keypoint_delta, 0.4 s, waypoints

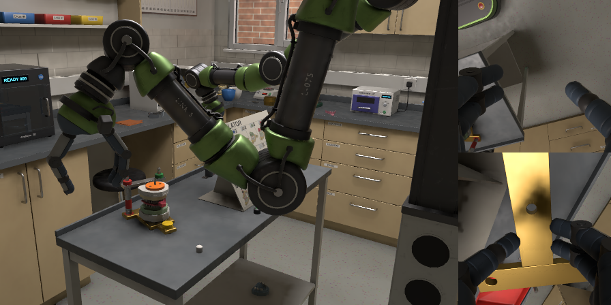R -75 399 1465, -17 98 -1, -98 -17 4, 29, tips 0 -23 145, 12 23 147, -12 23 147. L -229 257 659, 0 100 0, -84 0 -55, 60, tips 0 39 145, 12 -38 146, -12 -38 147. Base. Camera 590, 1 29 96, 100 -2 0

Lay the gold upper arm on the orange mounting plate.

R499499499485498501515503501t500515495i500488496m500488496 L500500500503500503496500497t500500500i500500500m500500500 B500607500
